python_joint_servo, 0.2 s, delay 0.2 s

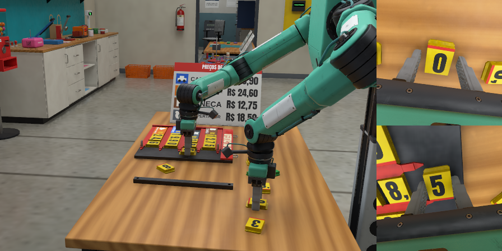R joints 56 5 -80 74 -125 87 64, 568 66 892, 0 -1 -100, -4 100 -1, 39. L joints 64 80 -113 123 -126 54 50, 323 408 875, 0 0 -100, -11 -99 0, 58. Torso joints 797. Base. Camera 369 1495 1403, 13 -95 -28, -99 -14 1
right.servo_j([0.974, 0.091, -1.392, 1.293, -2.181, 1.515, 1.125])
right.gripper.move(0.039)
left.servo_j([1.109, 1.400, -1.971, 2.155, -2.205, 0.943, 0.875])
left.gripper.move(0.058)
torso.move(0.797)
base.move(0.000, 0.000, 0.000)

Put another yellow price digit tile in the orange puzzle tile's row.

right.servo_j([0.968, 0.143, -1.390, 1.330, -2.178, 1.508, 1.119])
right.gripper.move(0.054)
left.servo_j([1.105, 1.397, -1.971, 2.153, -2.211, 0.941, 0.882])
left.gripper.move(0.032)
